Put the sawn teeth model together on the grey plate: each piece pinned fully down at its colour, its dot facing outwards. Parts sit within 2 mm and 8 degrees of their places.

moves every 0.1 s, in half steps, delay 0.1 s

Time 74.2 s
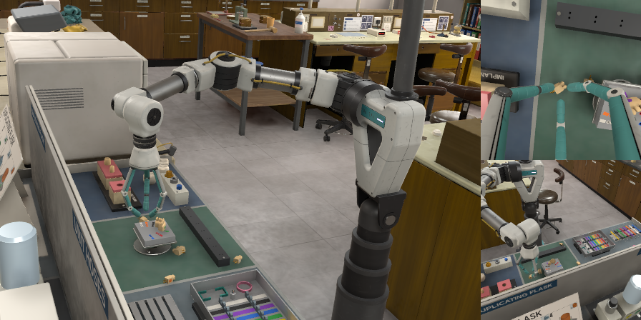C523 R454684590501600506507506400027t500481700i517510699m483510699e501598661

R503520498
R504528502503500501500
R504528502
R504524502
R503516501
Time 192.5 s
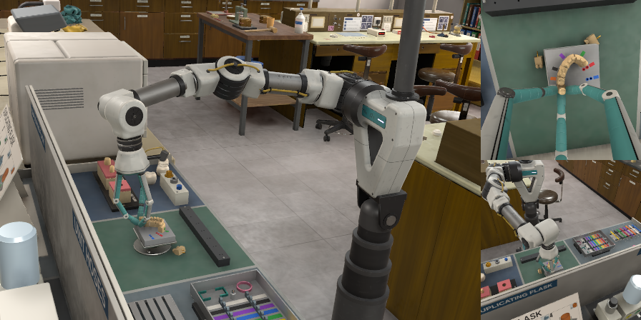C523 R453678565511599497481499402004t500489697i509508699m500501698e505596633

R504494500t500509497i487487493m509493495
Rt500503499i495495498m503498499
R504494500t500500499i500501500m500501500
R504492500t500499500i501501500m499501500
R504492500t500499500i502501500m498501500
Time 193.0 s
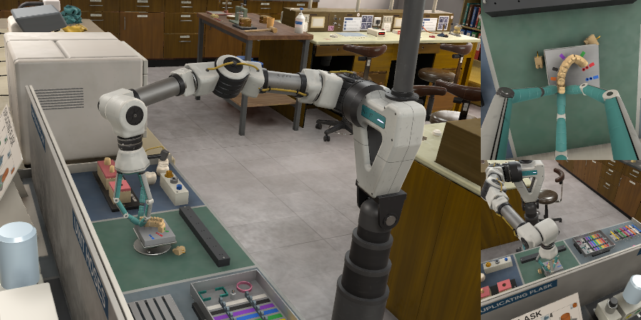C523 R453678565511599497481499402006t500487697i510509699m499502698e505596634

R504488500499498503500t500499500
R506482499501496506500t500499500
R506472499503494512500
R508464498505492516500t500497502i499497500m499500501
R507464500505492516500t500499502i497496500m501499501
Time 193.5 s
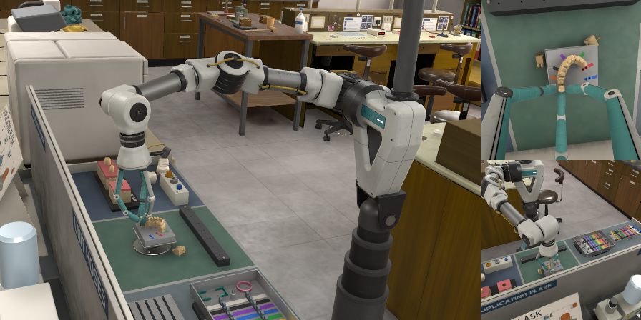C523 R453675565507600498483499401009t500486697i512509699m497503698e505593635

R510472501504494511500t500500502
R511484503502496508500t500503501i497498501
R512492505t500504500i496498500
R513496506t500505500i496497500
R510500506t500505500i495497499
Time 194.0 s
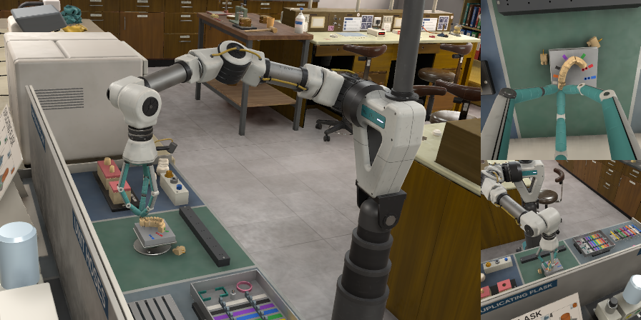C523 R454671565500600500487500401004t500488699i508505700m497502699e506586638

Rt500505500i495497499m501500500
R505504501t500505500
R504508500t500506500i496498500
R504512500t500502499i498499499
R503518501t500505498i492496497m508496497
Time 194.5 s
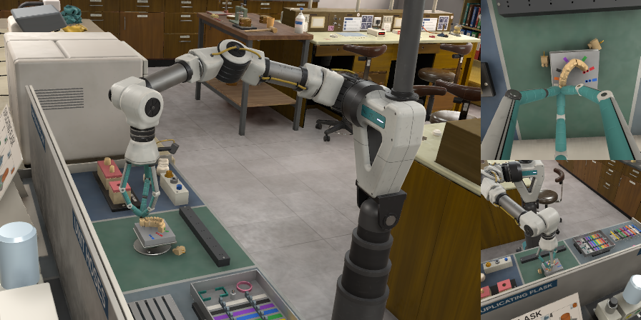C523 R455672566500600500487500401000t500493700i506503700m496503700e506586640

R503524501t500505497i492496497
R503530501t500506498
R502534503m507496498
R500536504
R500536504
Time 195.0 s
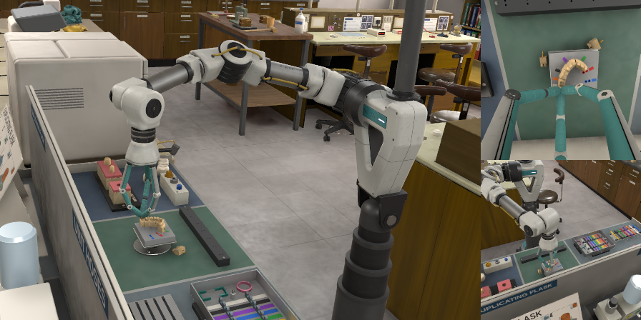C523 R455672566499600499487499401000t500493699i506502699m497501699e505587640

hold
Rt500505499i493497499m507497499
hold
Rt500505498m507498499
Rm506498499
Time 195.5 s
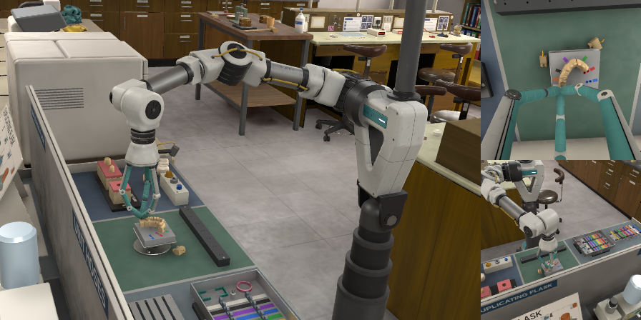C523 R455673566499600499487499401000t500493700i505501698m496501699e505587640

hold
R502526503i494497499
R503520501
R504510500t500505498
R504496500
R504480500503496501500t500502499i497499499m503499499
R505466501501490502500t500492500i507504500m493505500
R510460506500476507500t500481500i517510500m482511500
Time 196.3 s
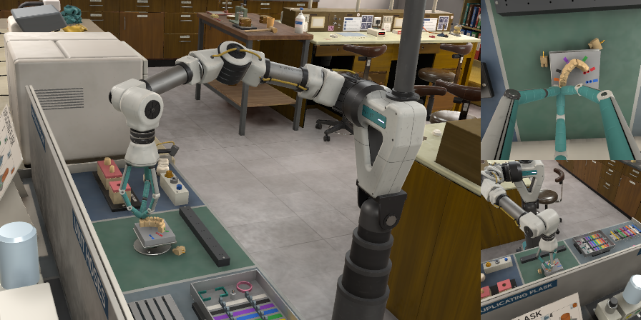C523 R455673566500600500487500401000t500493699i506502699m496502699e505587639

R515470510496458514500t500479501i520512501m479513501
R519484517498436520500m484509501
R520494523499416526500t500495500i506504500m493504500
R522496526502402531500e503462572
R525498527505394536500
